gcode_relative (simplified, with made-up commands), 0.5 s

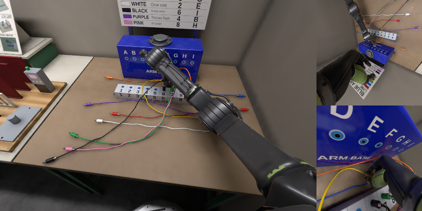R 654 -147 27, 1 -1 -100, 58 -81 1, 0, tips 14 35 124, 16 57 125, 7 44 65, -10 41 58, -22 41 53. L 634 163 481, 80 1 -60, 39 75 54, 15, tips 15 -26 124, 15 -68 125, 7 -44 74, -10 -40 66, -21 -39 59. Base. Head -8 49. Camera 103 -11 504, 65 -9 -75, -14 -99 0

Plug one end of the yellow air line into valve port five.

T1 G91 G1 X0.4 Y-0.3 Z69.2 A0.0 B0.0 C0.0 S0.0
T1 M100 (middle) 0.1 1.2 -2.2
T1 M100 (ring) -0.6 2.5 -2.0
T1 M100 (little) -0.2 0.9 -1.3
T2 G91 G1 X-0.4 Y-0.1 Z0.4 A0.0 B0.0 C0.0 S15.2
